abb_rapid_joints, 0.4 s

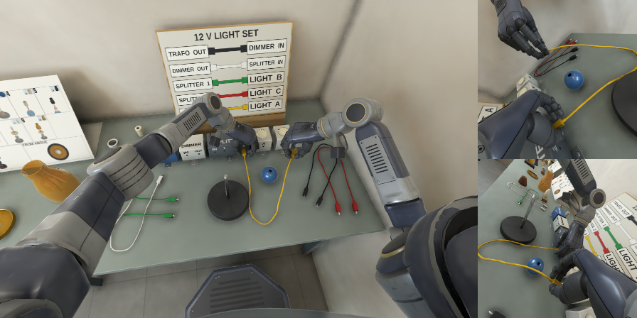R joints 67 40 -66 95 67 -85 -49, 460 -236 130, 0 0 -100, 50 87 0, 7, tips 16 35 124, 24 56 125, 6 58 126, -10 43 56, -22 42 51. L joints -8 63 -66 26 94 -65 -79, 547 -95 44, -1 1 -100, 16 99 0, 20, tips 15 -29 124, 24 -65 126, 6 -65 125, -10 -40 62, -22 -40 56. Torso joints 619. Base. Camera 104 -11 688, 54 -8 -84, -14 -99 0
T_ROB_R: MoveAbsJ [66.7,40.5,-66.2,94.7,67.2,-84.6,-49.0], vmax, fine, tool0;
T_ROB_R: g_MoveTo 6.7;
T_ROB_R: Set_thumb [15.6,35.2,124.4];
T_ROB_R: Set_index [24.1,55.7,125.1];
T_ROB_R: Set_middle [6.5,58.0,125.6];
T_ROB_R: Set_ring [-10.4,42.5,55.8];
T_ROB_R: Set_little [-21.9,41.8,50.7];
T_ROB_L: MoveAbsJ [-8.5,63.0,-65.9,26.4,94.5,-64.8,-79.1], vmax, fine, tool0;
T_ROB_L: g_MoveTo 20.2;
T_ROB_L: Set_thumb [15.4,-29.4,124.4];
T_ROB_L: Set_index [24.4,-64.6,125.5];
T_ROB_L: Set_middle [6.3,-64.7,125.1];
T_ROB_L: Set_ring [-9.7,-40.2,62.4];
T_ROB_L: Set_little [-22.0,-39.6,55.6];
Set_torso [619.5];
Set_base [0.0,0.0,0.0];

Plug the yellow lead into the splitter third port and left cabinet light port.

T_ROB_R: g_MoveTo 0.0;
T_ROB_R: Set_thumb [15.7,46.2,121.2];
T_ROB_R: Set_index [22.9,50.6,123.3];
T_ROB_R: Set_middle [6.0,51.8,123.0];
T_ROB_R: Set_ring [-10.5,42.5,55.9];
T_ROB_R: Set_little [-21.3,41.1,51.1];
T_ROB_L: MoveAbsJ [-7.7,63.1,-66.1,27.9,94.0,-65.1,-78.1], vmax, fine, tool0;
T_ROB_L: g_MoveTo 22.6;
T_ROB_L: Set_thumb [15.1,-28.5,124.4];
T_ROB_L: Set_index [23.3,-66.2,125.1];
T_ROB_L: Set_middle [6.2,-65.7,125.5];
T_ROB_L: Set_ring [-9.7,-40.1,65.4];
T_ROB_L: Set_little [-20.9,-39.7,58.0];
Set_base [0.1,0.0,0.0];
